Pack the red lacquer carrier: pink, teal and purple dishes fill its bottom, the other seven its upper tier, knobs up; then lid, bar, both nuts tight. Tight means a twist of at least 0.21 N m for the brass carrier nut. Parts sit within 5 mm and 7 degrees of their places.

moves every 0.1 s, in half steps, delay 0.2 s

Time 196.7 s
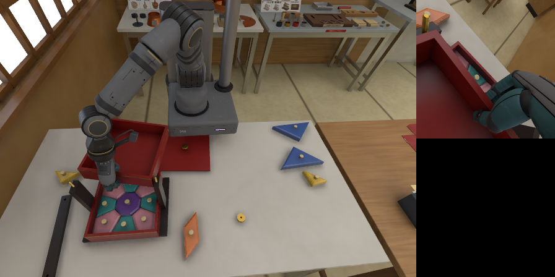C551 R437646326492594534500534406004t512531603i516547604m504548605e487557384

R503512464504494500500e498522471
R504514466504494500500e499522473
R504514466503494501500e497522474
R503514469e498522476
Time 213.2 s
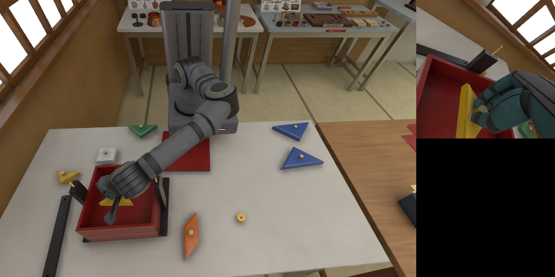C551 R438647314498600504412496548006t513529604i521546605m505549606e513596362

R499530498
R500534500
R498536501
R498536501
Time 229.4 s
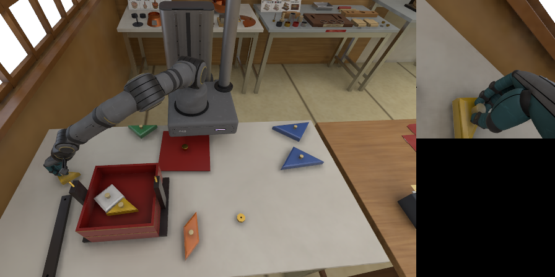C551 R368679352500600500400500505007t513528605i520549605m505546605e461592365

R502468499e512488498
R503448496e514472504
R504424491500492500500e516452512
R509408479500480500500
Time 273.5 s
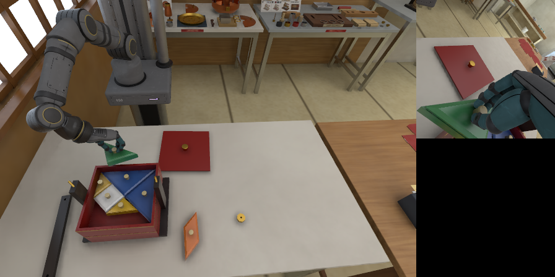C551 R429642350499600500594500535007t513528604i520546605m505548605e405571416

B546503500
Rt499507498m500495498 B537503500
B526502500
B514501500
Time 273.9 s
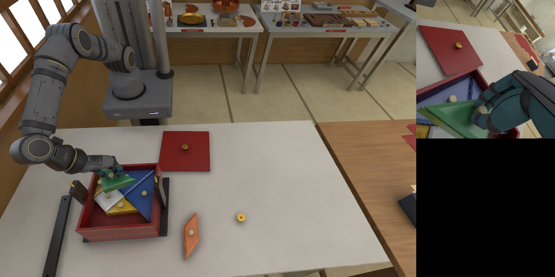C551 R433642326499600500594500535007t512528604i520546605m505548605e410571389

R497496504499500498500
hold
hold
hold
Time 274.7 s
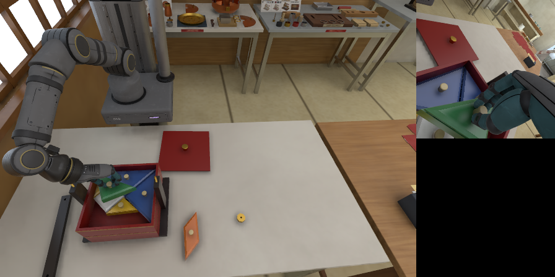C551 R432643320500600500596500529007t512528604i520546605m505549605e409573384

R453516427500548496500
R465514444501538497500
R479508466499524498500
hold
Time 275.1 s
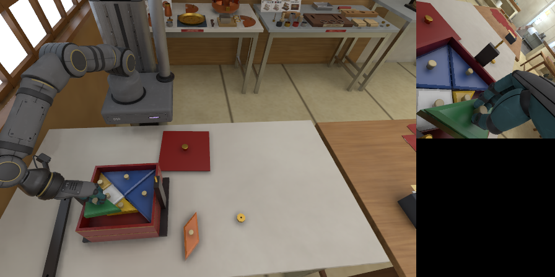C551 R425645309503600501600497505007t512528604i520546605m505549605e406579381

hold
hold
hold
R501512502499504503500
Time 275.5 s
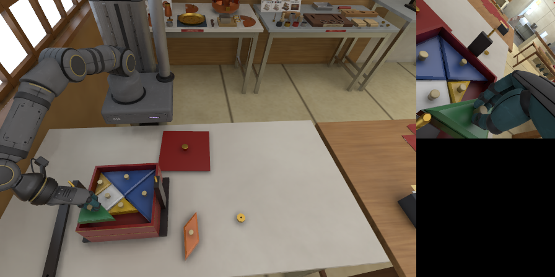C551 R423646306503600500600497497007t512528604i520546605m505549605e405582379

R499526503499508507500
R496534497
R491536491
R492536489
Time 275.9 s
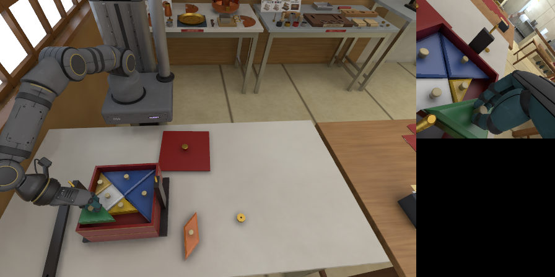C551 R423650306501600500600499494007t512528604i520545605m505549605e405581379

R493538492
R496538497
R498540501
R498536501
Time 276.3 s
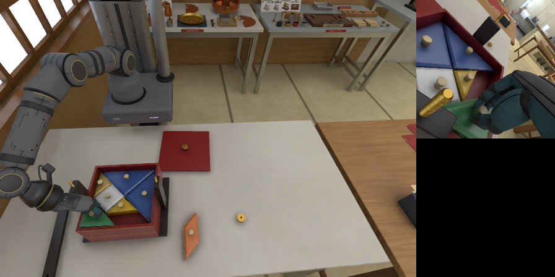C551 R422656305500600500600500493007t512528604i520545605m505549605e405586378

R500530500
R500520500
Rt501507498i500499499m500494497
hold
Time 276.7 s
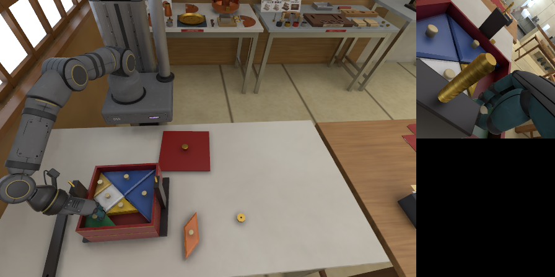C551 R422661305500600500600500493007t512528604i520545605m505549605e405588377

hold
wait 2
R498500501500502500500t500504499i500499500m500497499
R498500501500504500500t499500500i500500501m500499500
R500498500t500499500i500501500m500501500
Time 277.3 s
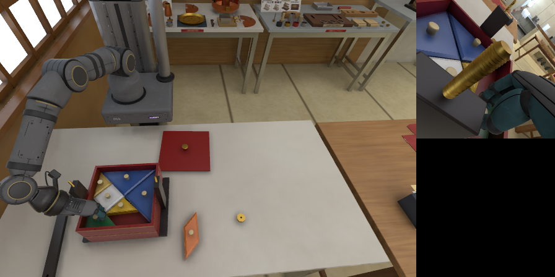C551 R422662305500600500600500493007t512527604i520546605m506548605e405588377

R500494500500504500500t500498500i500502500m500502500
R502476499500504500500t500498500i500503500m500502500
R509458500500508500500t500497500i500503500m500503500
R542446493500524500500t501491500i500511500m500510500
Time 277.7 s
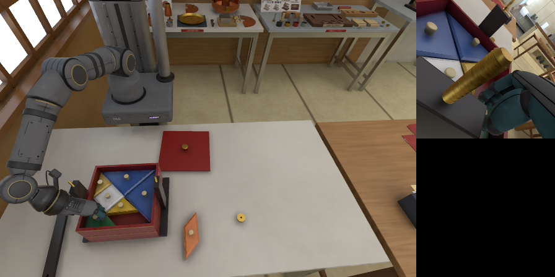C551 R422661305500600500600500491012t512525604i520548605m506551605e405587377

R582448487500544500500t501491500i500513500m500511500
R623458478502564499500t501494500
R647468472500578500500i500506500
R661482469500586500500
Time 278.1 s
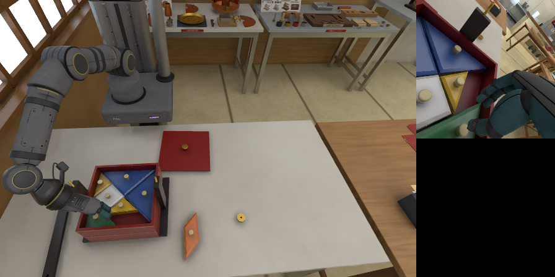C551 R430654303500600500597500475030t513517604i520558605m506560605e407581379

R666492466500588500500
R666506466499590498500
R664520467497590499500
R658546477497590499500
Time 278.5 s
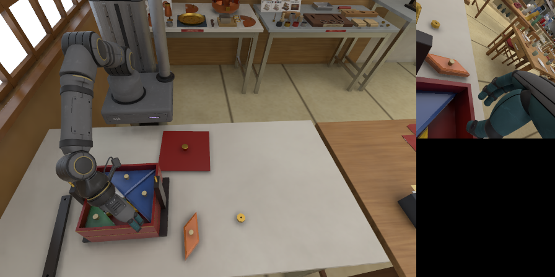C551 R459652298499600502570502429034t513516604i520562605m506562605e427573384

R647568490496588500500
R626582509496578500500
R600582520494566501500
R571570525494548501500
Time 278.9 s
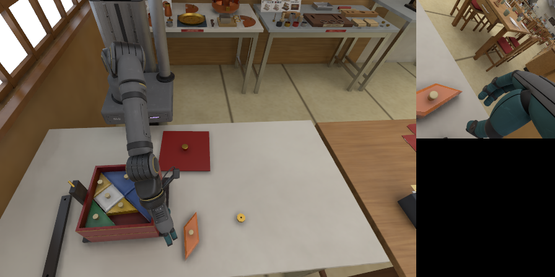C551 R483662295500600502527502404034t513516604i520562605m506562605e453584388

R547554522496534502500
R526532513
hold
hold
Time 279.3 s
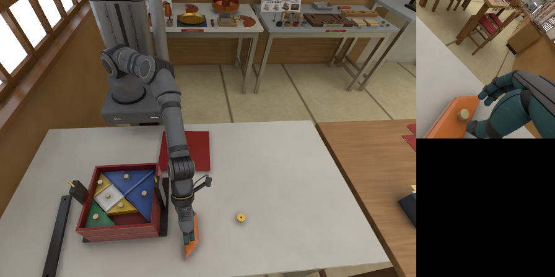C551 R493671299500600500504500400034t513516604i520562605m506562605e465596394

hold
hold
R497518499t500503500i500498500m500497500
R497536499t500505500i500496500m500495500
R497542499t500505500i500496500m500495500
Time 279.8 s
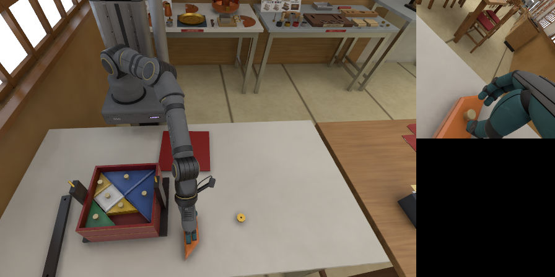C551 R494672299500600500504500400034t513516604i520562605m506562605e465597394

R497534499t500505500i500496500m500495500
R497520499t500504500i500496500m500495500
Rt500504500i500496500m500495500
Rt500504500i500496500m500495500
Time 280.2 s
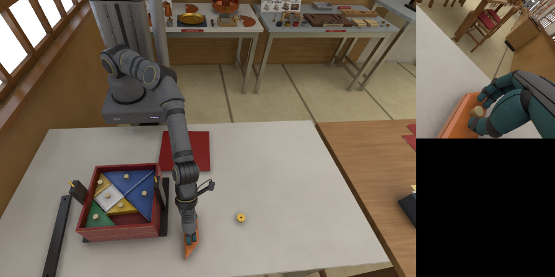C551 R494678299500600500504500400022t513522604i520557605m506556605e465601393

Rt500504500i500496500m500495500
Rt500504500i500496500m500494500
Rt500504500i500495500m500496500
Rt499500500i500495500m500500499
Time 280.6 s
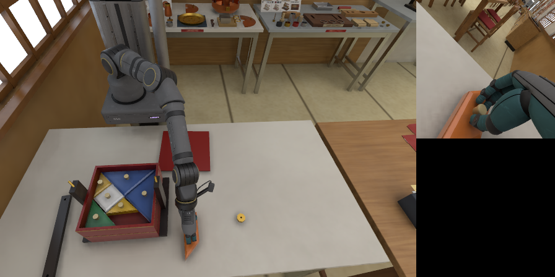C551 R493679299500600500504500400013t513526604i520553605m506550606e465601393

Ri499495500
hold
Rt500506498i499499499m499496499
Rt501509498m499495499
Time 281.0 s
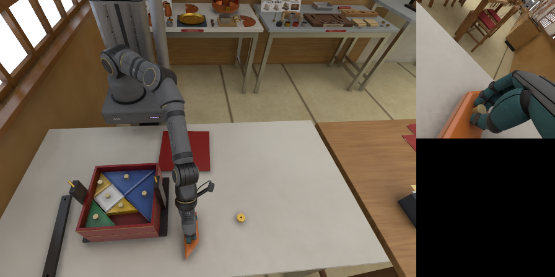C551 R493679299500600500504500400010t513526605i520548606m506550605e465601393

Rt501507498
R498496501t501507499i500498500
R498492501
R498478501i500497499
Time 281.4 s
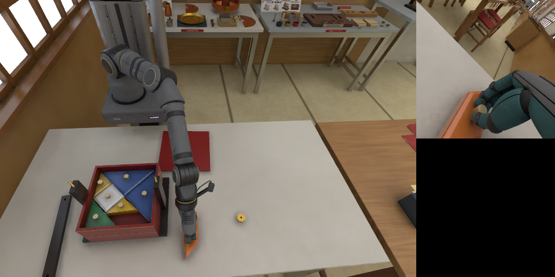C551 R493679299500600500504500400008t513528604i520549605m505549605e465601393

R497456499t500506498e503478510
R492432498500494500500
R482412496500480500500i499498499
R464392492500458500500t500506498m500495498
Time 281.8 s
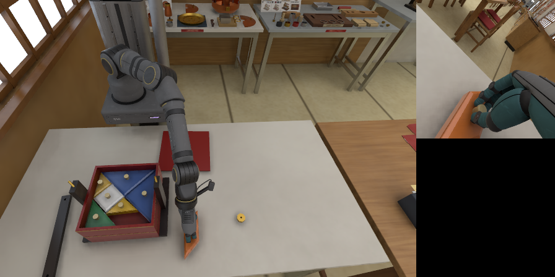C551 R493676299500600500504500400008t513528605i520548605m505549606e466599393

R444374490500434500500t500507498i499497499
R430368488499418498500t500508498
R418372492497408499500
R402396501496402497500
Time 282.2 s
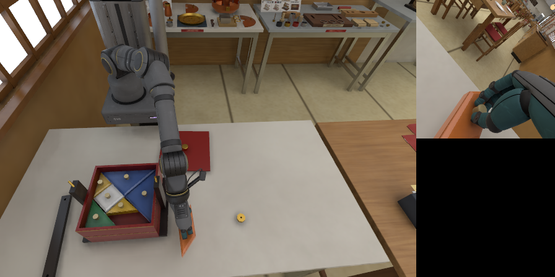C551 R489661298500600501522501403007t513528604i520548605m505548606e458585392

R386428512495400496500
R371462523497398495500e376488470
R364488531497398495500
R370506533500404496500
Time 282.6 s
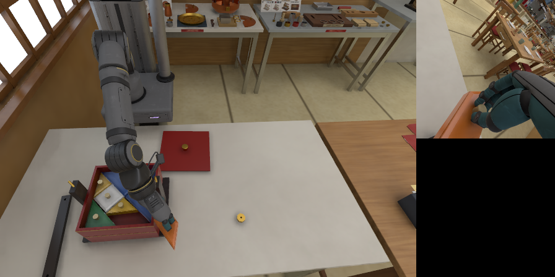C551 R471643298500600499574499432007t513529604i520548605m505549606e430571386

R381516533500414496500
R402518529501430497500
R426516523501446497500
R451512515502464499500t499507498m500494497
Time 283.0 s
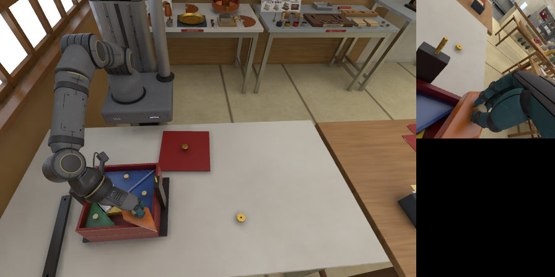C551 R453644303502600499596498473007t513529604i520548605m505549606e419575382

hold
hold
hold
hold
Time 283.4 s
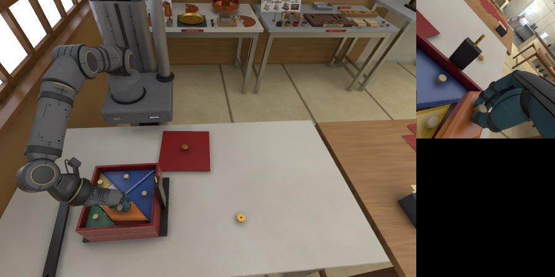C551 R444646306503600499600497498007t513528605i520548605m505548605e414580379

hold
R498512501497496499500
R500526500493492499500
R503536496
R507538492
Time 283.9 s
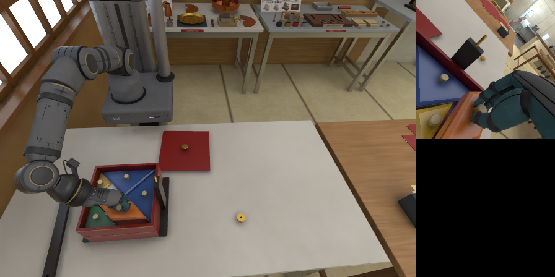C551 R443646306503600499600497499007t513528605i520548605m506548605e414580379

R509536491
R508536493
R504538498
R502540499
